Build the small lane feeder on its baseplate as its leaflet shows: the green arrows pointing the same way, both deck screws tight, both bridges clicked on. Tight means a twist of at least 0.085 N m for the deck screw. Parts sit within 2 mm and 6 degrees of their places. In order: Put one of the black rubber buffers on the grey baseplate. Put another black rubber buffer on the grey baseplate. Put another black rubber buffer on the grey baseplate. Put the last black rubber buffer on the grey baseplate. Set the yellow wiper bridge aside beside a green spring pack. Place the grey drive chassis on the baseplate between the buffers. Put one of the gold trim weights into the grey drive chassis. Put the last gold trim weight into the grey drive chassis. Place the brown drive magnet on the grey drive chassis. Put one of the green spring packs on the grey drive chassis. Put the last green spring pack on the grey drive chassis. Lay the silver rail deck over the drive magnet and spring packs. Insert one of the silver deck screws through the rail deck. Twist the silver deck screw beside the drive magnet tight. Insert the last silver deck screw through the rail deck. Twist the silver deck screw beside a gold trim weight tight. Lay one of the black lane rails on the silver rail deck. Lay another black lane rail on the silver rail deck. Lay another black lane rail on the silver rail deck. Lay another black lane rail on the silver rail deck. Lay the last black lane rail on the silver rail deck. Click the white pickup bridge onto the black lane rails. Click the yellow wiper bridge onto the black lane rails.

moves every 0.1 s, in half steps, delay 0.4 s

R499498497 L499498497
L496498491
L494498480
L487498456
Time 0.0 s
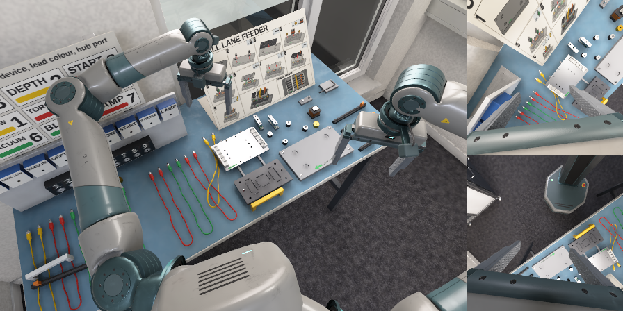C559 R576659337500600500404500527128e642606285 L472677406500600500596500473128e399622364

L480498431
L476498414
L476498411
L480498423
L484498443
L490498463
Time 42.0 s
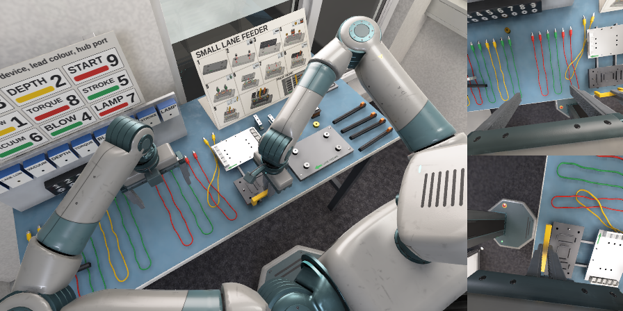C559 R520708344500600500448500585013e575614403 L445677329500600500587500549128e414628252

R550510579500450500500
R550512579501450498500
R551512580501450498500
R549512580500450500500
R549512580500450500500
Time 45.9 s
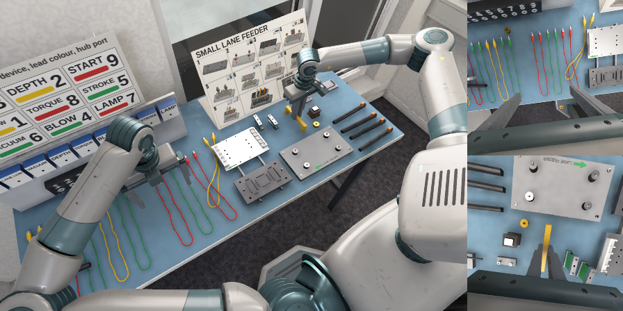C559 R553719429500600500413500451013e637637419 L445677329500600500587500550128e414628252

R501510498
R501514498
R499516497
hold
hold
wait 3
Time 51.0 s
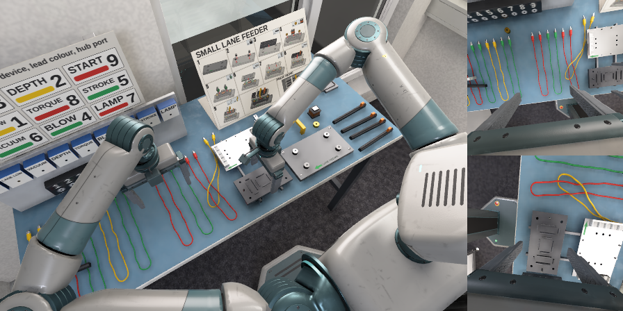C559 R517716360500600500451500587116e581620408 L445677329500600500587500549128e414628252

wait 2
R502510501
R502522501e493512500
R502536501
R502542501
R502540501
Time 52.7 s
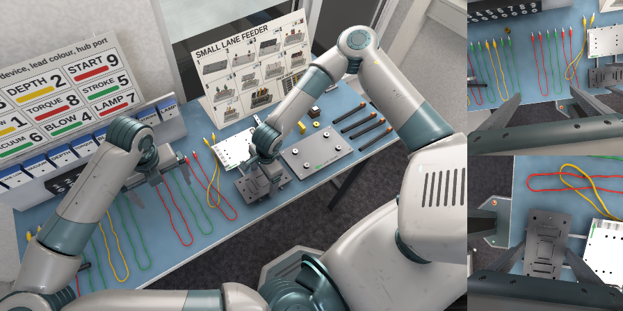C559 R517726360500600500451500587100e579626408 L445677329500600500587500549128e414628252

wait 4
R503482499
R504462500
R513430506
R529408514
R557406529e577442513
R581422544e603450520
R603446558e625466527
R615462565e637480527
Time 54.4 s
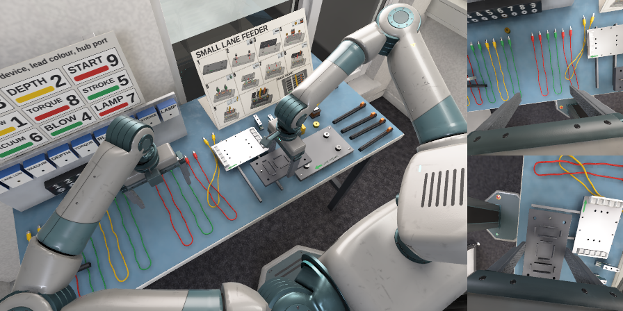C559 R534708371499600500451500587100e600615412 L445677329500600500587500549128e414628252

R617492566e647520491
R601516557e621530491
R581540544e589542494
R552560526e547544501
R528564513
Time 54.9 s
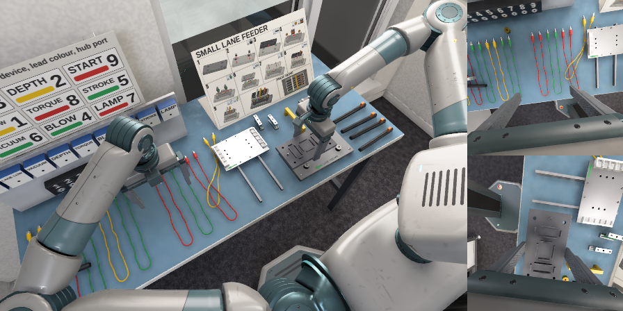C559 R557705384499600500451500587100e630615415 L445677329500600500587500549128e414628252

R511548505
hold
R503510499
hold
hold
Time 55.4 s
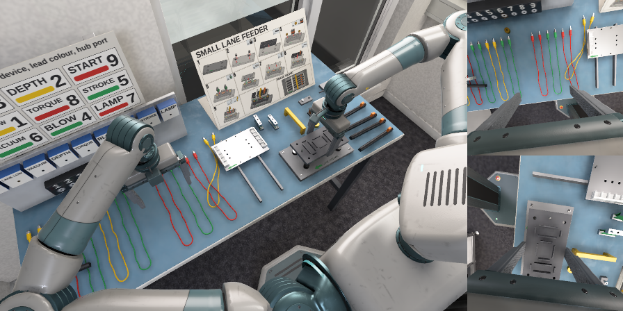C559 R569714391500600500451500587100e648622414 L445677329500600500587500550128e414628252

hold
hold
R499502497
R500508496
R500514496
R500514496
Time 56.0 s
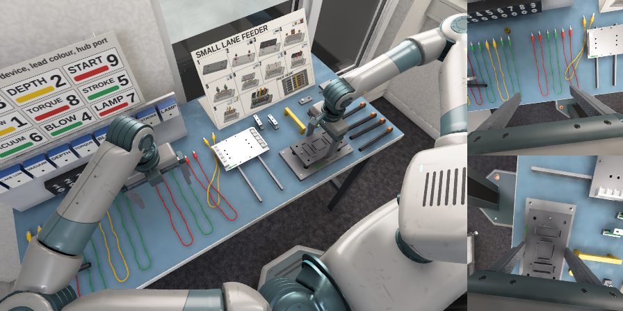C559 R570717392500600500451500587100e648625415 L445677329500600500587500549128e414628252

R501514498
R501512498
R501508498
hold
hold
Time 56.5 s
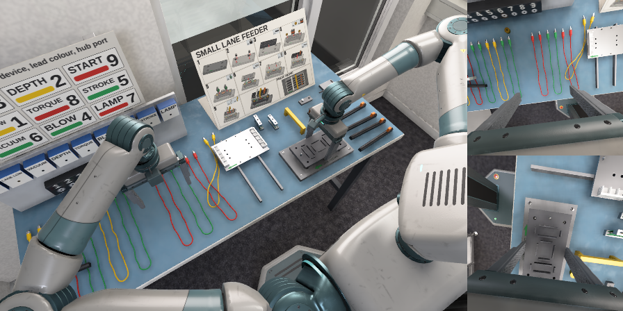C559 R569720391500600500451500587100e647626416 L445677329500600500587500550128e414628252

hold
R501500498500500500510
R501500498500500500508
hold
hold
hold
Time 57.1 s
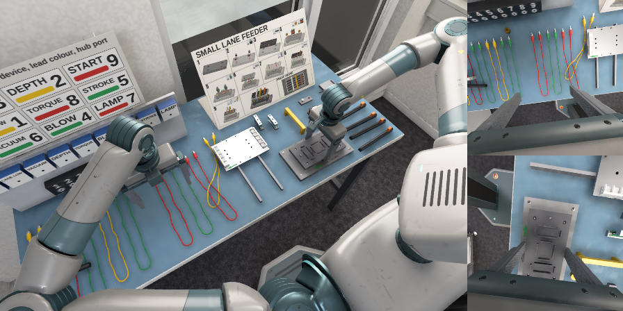C559 R569722391500600500451500587100e646628416 L445677329500600500587500549128e414628252

hold
R503480499
R504460500
R506436513e517464487
R509428531500500500460e527460484
R515440566500500500460
R521460598500500500460
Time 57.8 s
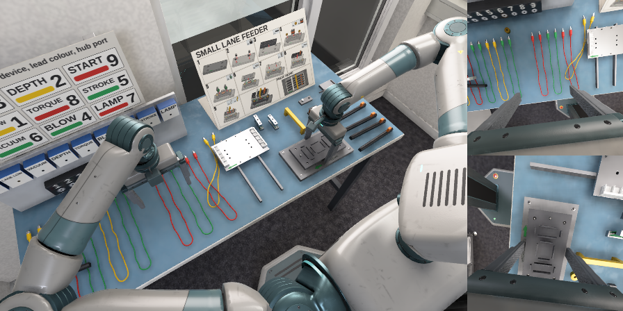C559 R569722391500600500451500587108e646628416 L445677329500600500587500550128e414628252

R525480625500500500460
R530492637
R527508626e521516497
R524522608
R518542573
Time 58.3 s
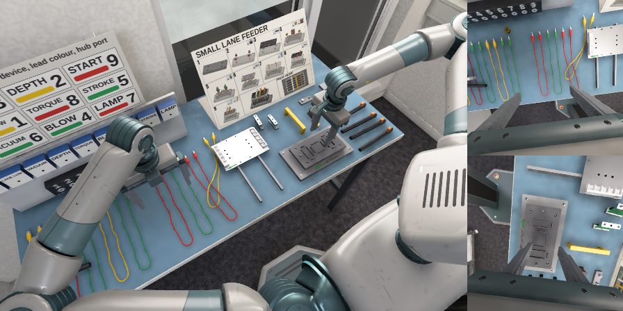C559 R571711400500600500451500587068e652622413 L445677329500600500587500550128e414628252

R511554542
R507548519
R503532507
hold
hold
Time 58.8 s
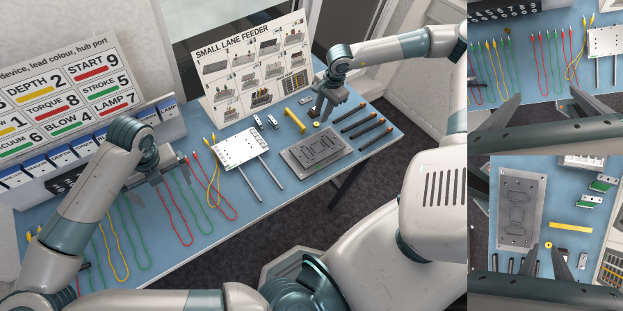C559 R575712423500600499451501587033e658626412 L445677329500600500587500550128e414628252

hold
R501500498
hold
hold
hold
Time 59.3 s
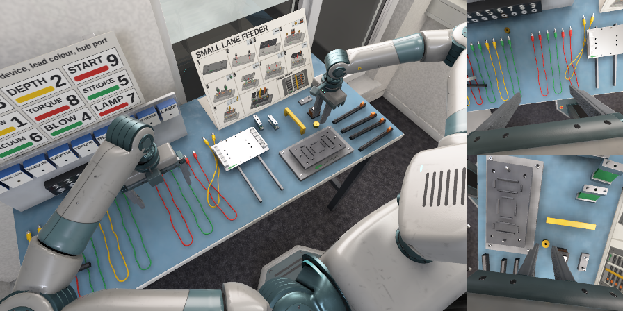C559 R576719425500600500451500587033e657629413 L445677329500600500587500549128e414628252

R499510497
R499522497
R498536496
R497544498
R498544499
R499538497
R501524498
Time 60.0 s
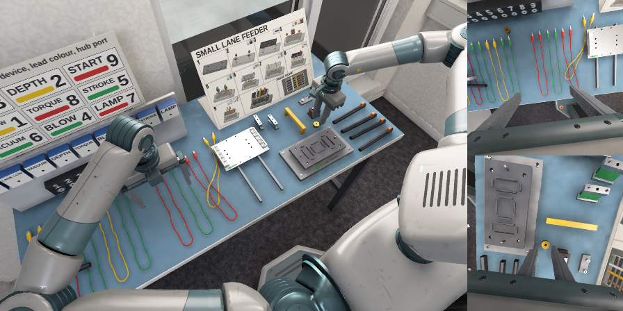C559 R576721425500600500451500587033e657630413 L445677329500600500587500550128e414628252

hold
R501504498
R501500498500500500467
hold
hold
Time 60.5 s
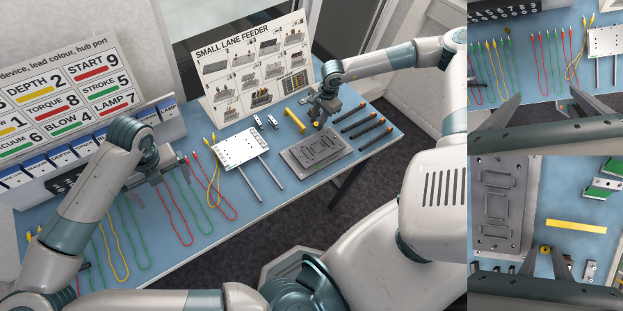C559 R575729425500600500451500587033e655634414 L445677329500600500587500549128e414628252

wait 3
R501482498
R502462497e502478497
R505434492e510466492
R511414479e517458487
R523414453e533458481
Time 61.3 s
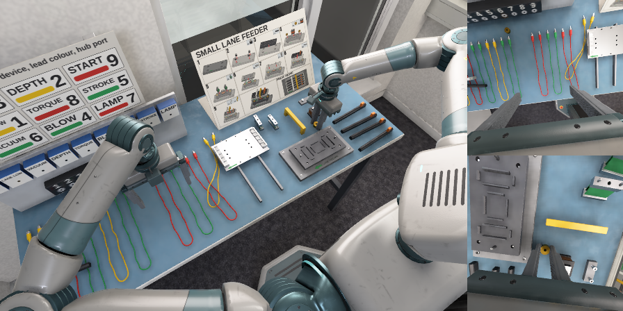C559 R575729425500600500451500587022e655634415 L445677329500600500587500550128e414628252

R538422425
R548432405
R552440398
R547458407
R540480421
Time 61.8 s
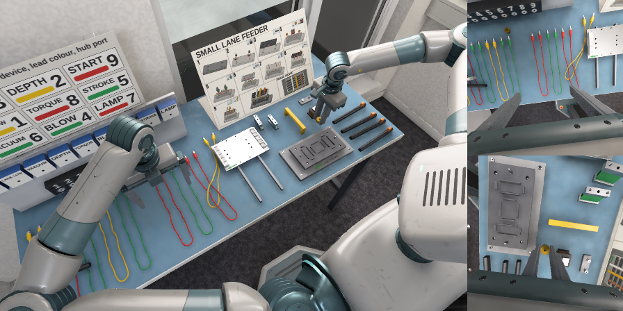C559 R576718422500600500451500587022e658628413 L445677329500600500587500549128e414628252

R527510446e519504493
R516532467e506514502
R508536484e497514505
R505526492e495510504
hold
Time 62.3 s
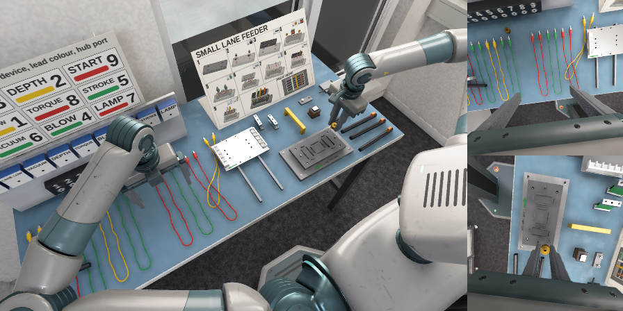C559 R585707405500600501451499587022e669625407 L445677329500600500587500550128e414628252

R501504498
hold
hold
hold
R503506499
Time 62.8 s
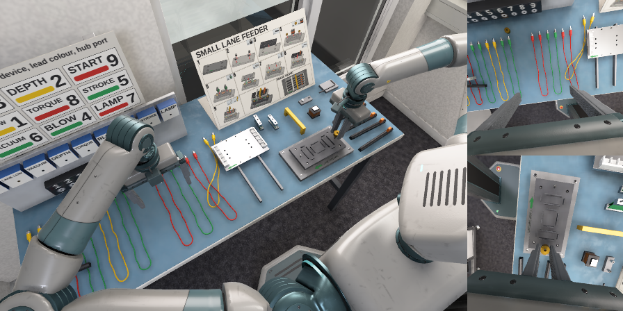C559 R587713401500600500451500587022e670627408 L445677329500600500587500549128e414628252

R502512501
R503516499
R501516498
R501518498
R501518498
R501518498
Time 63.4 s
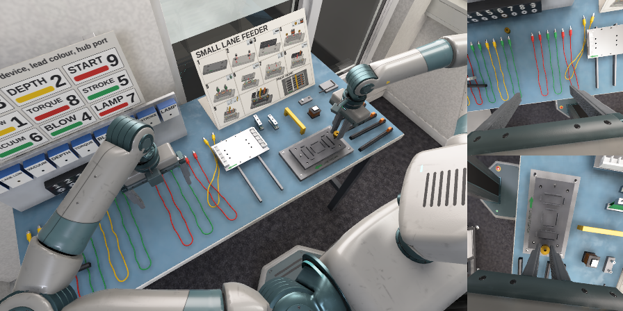C559 R587714401500600500451500587022e670627408 L445677329500600500587500550128e414628252

R501514498
R501510498
hold
hold
hold
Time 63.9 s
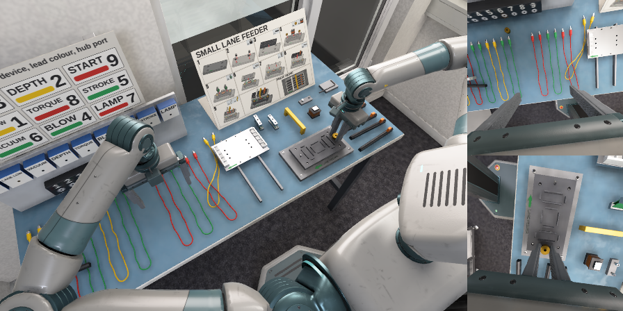C559 R587717401500600500451500587022e669629408 L445677329500600500587500550128e414628252

R501500498499500502510
hold
hold
hold
hold
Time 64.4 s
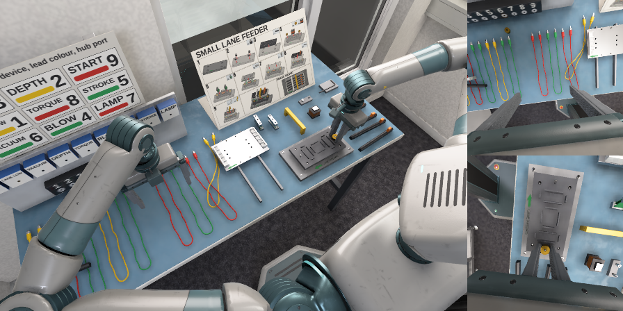C559 R587719401500600500451500587022e669630408 L445677329500600500587500549128e414628252

hold
R501482498 L486504508502500501460
R503462499 L469514519503500502460
R511430505 L440528535507500504460
R521406511e529460476 L416540551510500506460e497520505
R548402525 L398550564514500509460e496524507
R573414539 L388552569515500510482e496522510
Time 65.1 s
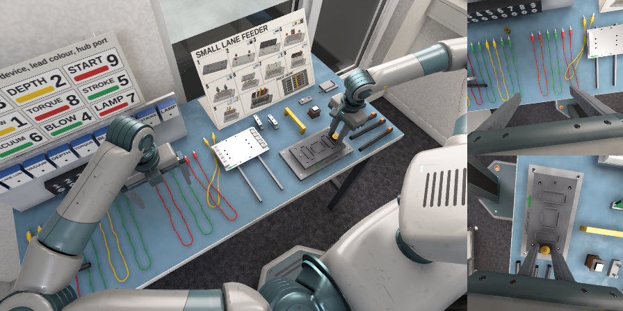C559 R587718401499600500451500587032e669630408 L445677329500600500587500549127e414628252

R598438550 L384556571515500510500
R612456559 L384554571515500510500
R619468563499500497500 L383554573515500510500
R622474565 L383554573517500511500
R622476565 L383556573517500511500
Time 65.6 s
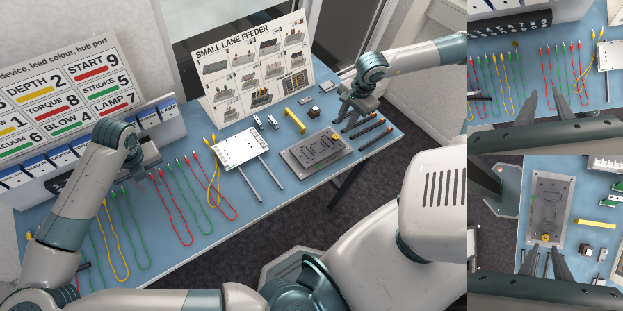C559 R592703405499600500451500587032e678625403 L429684339497600506587500549040e413632253

R622476565 L383556573517500511500e500524538
R622474565 L384558571516500512500
R622474565 L388564569514500511500
R624474566 L403580560512500510500
R622476565 L422594548512500507500
